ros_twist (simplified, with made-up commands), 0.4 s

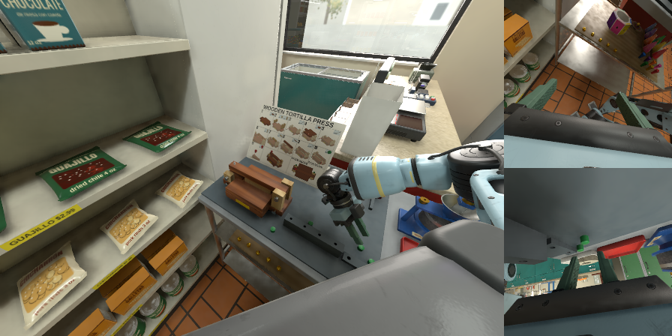R 284 -447 884, -71 -29 -64, 38 -92 0, 34. L 188 209 778, 47 -57 -67, -63 -75 20, 110. Base. Head -17 41. Camera 130 -24 1421, 72 -21 -66, -28 -96 0

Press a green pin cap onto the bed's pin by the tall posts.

right_twist: {linear: {x: -0.005, y: -0.002, z: -0.014}, angular: {x: 0.00, y: 0.00, z: 0.00}}
right_gripper: {position: 0.034}
left_twist: {linear: {x: 0.000, y: 0.000, z: 0.000}, angular: {x: 0.00, y: 0.00, z: 0.00}}
left_gripper: {position: 0.110}
cmd_vel: {linear: {x: 0.000, y: 0.000}, angular: {z: 0.000}}
head: {pan: 0.00, tilt: 0.00}
